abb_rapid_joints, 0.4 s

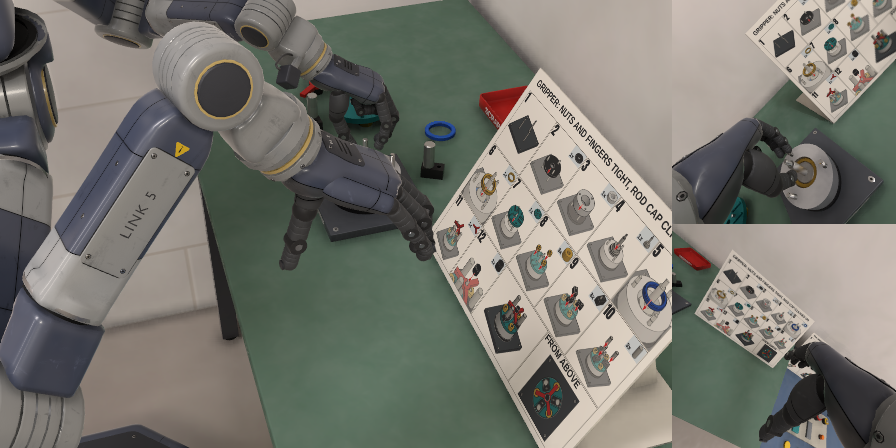R joints 90 71 -50 118 77 -98 15, 375 -380 327, 0 0 -100, 100 0 0, 96, tips 15 -12 123, 21 106 124, 4 106 125, -13 107 122, -28 104 102. L joints 40 46 -81 99 22 -67 38, 533 80 113, 10 -3 -99, -96 26 -11, 25, tips 15 -27 125, 23 -67 126, 6 -67 125, -10 -40 66, -21 -39 59. Torso joints 658. Base. Camera 199 -973 865, 20 74 -64, 96 -28 -2
T_ROB_R: MoveAbsJ [90.2,70.7,-49.8,118.0,77.2,-98.5,14.9], vmax, fine, tool0;
T_ROB_R: g_MoveTo 96.0;
T_ROB_R: Set_thumb [15.0,-12.1,123.1];
T_ROB_R: Set_index [21.1,105.7,124.2];
T_ROB_R: Set_middle [4.0,106.3,125.3];
T_ROB_R: Set_ring [-12.5,106.7,121.6];
T_ROB_R: Set_little [-28.1,104.4,102.2];
T_ROB_L: MoveAbsJ [40.3,46.4,-81.3,99.0,22.1,-66.9,37.5], vmax, fine, tool0;
T_ROB_L: g_MoveTo 25.0;
T_ROB_L: Set_thumb [15.2,-26.9,124.5];
T_ROB_L: Set_index [23.3,-66.7,125.5];
T_ROB_L: Set_middle [6.3,-67.1,125.5];
T_ROB_L: Set_ring [-9.9,-40.2,66.0];
T_ROB_L: Set_little [-21.4,-39.4,59.3];
Set_torso [657.7];
Set_base [0.0,0.0,0.0];

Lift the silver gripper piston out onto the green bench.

T_ROB_R: Set_thumb [14.9,-12.0,123.1];
T_ROB_L: MoveAbsJ [41.1,44.3,-82.8,97.3,20.1,-64.3,37.1], vmax, fine, tool0;
T_ROB_L: g_MoveTo 25.4;
T_ROB_L: Set_thumb [15.4,-26.2,124.8];
T_ROB_L: Set_index [23.3,-66.8,125.5];
T_ROB_L: Set_middle [6.3,-67.2,125.6];
T_ROB_L: Set_ring [-9.9,-40.2,66.1];
T_ROB_L: Set_little [-21.2,-39.5,59.4];
